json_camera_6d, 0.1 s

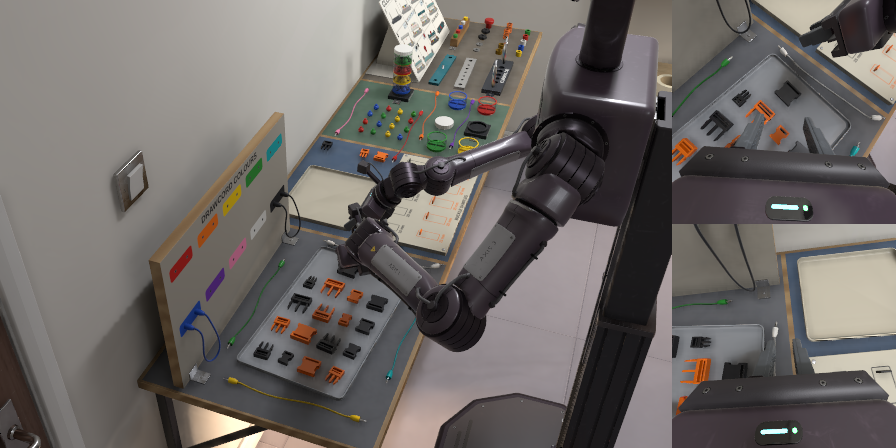R 40 -5 1946, -59 46 67, 37 -58 73, 24. L 45 91 1787, -14 29 95, 97 -16 20, 56. Base. Camera 1276, 0 -78 -63
{"right": {"position": [0.040, -0.005, 1.946], "rotation": [-0.722, -0.672, -0.168, 0.369, -0.579, 0.727], "gripper": 0.024}, "left": {"position": [0.045, 0.091, 1.787], "rotation": [-0.210, -0.944, 0.256, 0.967, -0.162, 0.196], "gripper": 0.056}, "base": [0.000, 0.000, 0.000]}

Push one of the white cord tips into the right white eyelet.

{"right": {"position": [0.029, -0.008, 1.949], "rotation": [-0.718, -0.683, -0.136, 0.407, -0.570, 0.714], "gripper": 0.024}, "left": {"position": [0.045, 0.091, 1.787], "rotation": [-0.210, -0.944, 0.256, 0.967, -0.162, 0.197], "gripper": 0.056}, "base": [0.000, 0.000, 0.000]}
